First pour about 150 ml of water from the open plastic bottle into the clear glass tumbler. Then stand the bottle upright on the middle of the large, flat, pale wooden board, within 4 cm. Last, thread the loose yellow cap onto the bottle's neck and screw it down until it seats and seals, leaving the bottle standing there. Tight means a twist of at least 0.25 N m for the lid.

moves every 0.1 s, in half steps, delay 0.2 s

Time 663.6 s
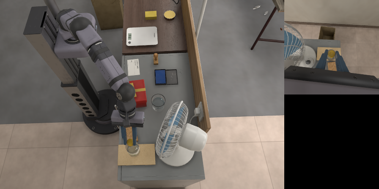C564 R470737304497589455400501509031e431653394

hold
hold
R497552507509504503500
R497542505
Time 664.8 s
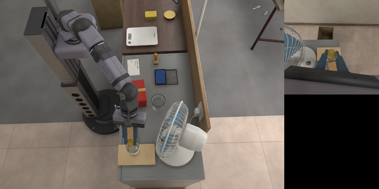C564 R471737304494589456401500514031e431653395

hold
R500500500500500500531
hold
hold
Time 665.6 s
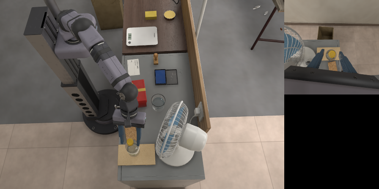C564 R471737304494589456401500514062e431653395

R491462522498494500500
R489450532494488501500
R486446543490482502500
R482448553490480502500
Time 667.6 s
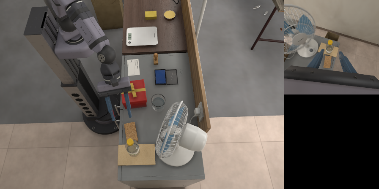C564 R463716327511581442402500481062e413623421

hold
hold
hold
hold
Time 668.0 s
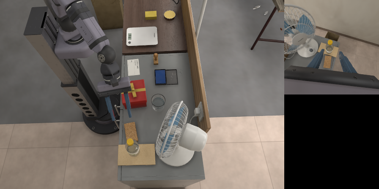C564 R463716327511581442402500481062e413623421

hold
hold
hold
hold
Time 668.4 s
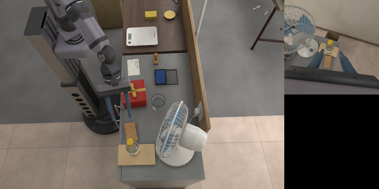C564 R463716327511581442402500481062e413623421

done
